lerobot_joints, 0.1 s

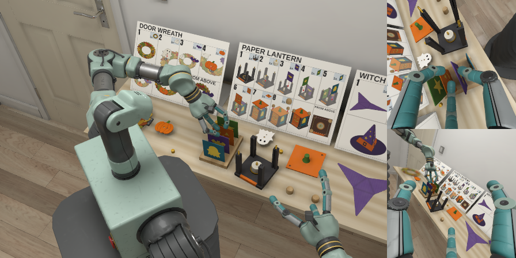R joints 14 47 4 121 -81 73 -150, 419 -183 312, 27 96 -7, 96 -27 -8, 142, tips 0 -82 147, 71 41 147, -71 41 147. L joints 50 78 -61 128 -114 60 -114, 416 273 140, 34 -47 -82, -81 -59 0, 29, tips 0 23 147, 20 -11 146, -19 -11 146. Torso joints 386. Base. Camera -61 -661 1312, 25 62 -74, 88 -46 -8
{"right_j1.pos": 14.5, "right_j2.pos": 46.8, "right_j3.pos": 3.8, "right_j4.pos": 120.9, "right_j5.pos": -81.2, "right_j6.pos": 72.5, "right_j7.pos": -150.1, "right_grip.pos": 100, "right_thumb_x.pos": 0.0, "right_thumb_y.pos": -81.8, "right_thumb_z.pos": 146.7, "right_index_x.pos": 70.7, "right_index_y.pos": 40.8, "right_index_z.pos": 146.7, "right_middle_x.pos": -70.7, "right_middle_y.pos": 40.8, "right_middle_z.pos": 146.7, "left_j1.pos": 50.5, "left_j2.pos": 78.3, "left_j3.pos": -61.5, "left_j4.pos": 127.9, "left_j5.pos": -114.1, "left_j6.pos": 60.2, "left_j7.pos": -113.9, "left_grip.pos": 21, "left_thumb_x.pos": 0.0, "left_thumb_y.pos": 22.9, "left_thumb_z.pos": 146.6, "left_index_x.pos": 19.6, "left_index_y.pos": -11.1, "left_index_z.pos": 146.4, "left_middle_x.pos": -19.2, "left_middle_y.pos": -11.5, "left_middle_z.pos": 146.4, "t1.pos": 386.3, "forward.pos": 0.0, "left.pos": 0.0, "turn_left.pos": 0.0}

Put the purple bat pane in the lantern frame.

{"right_j1.pos": 14.5, "right_j2.pos": 46.8, "right_j3.pos": 3.7, "right_j4.pos": 120.9, "right_j5.pos": -81.2, "right_j6.pos": 72.5, "right_j7.pos": -150.1, "right_grip.pos": 100, "right_thumb_x.pos": 0.0, "right_thumb_y.pos": -81.8, "right_thumb_z.pos": 146.7, "right_index_x.pos": 70.7, "right_index_y.pos": 40.8, "right_index_z.pos": 146.8, "right_middle_x.pos": -70.7, "right_middle_y.pos": 40.8, "right_middle_z.pos": 146.8, "left_j1.pos": 48.1, "left_j2.pos": 77.8, "left_j3.pos": -62.4, "left_j4.pos": 127.4, "left_j5.pos": -115.4, "left_j6.pos": 56.8, "left_j7.pos": -112.9, "left_grip.pos": 14, "left_thumb_x.pos": 0.0, "left_thumb_y.pos": 18.1, "left_thumb_z.pos": 146.6, "left_index_x.pos": 15.6, "left_index_y.pos": -9.1, "left_index_z.pos": 146.3, "left_middle_x.pos": -15.2, "left_middle_y.pos": -8.5, "left_middle_z.pos": 146.4, "t1.pos": 386.3, "forward.pos": 0.1, "left.pos": 0.0, "turn_left.pos": 0.0}
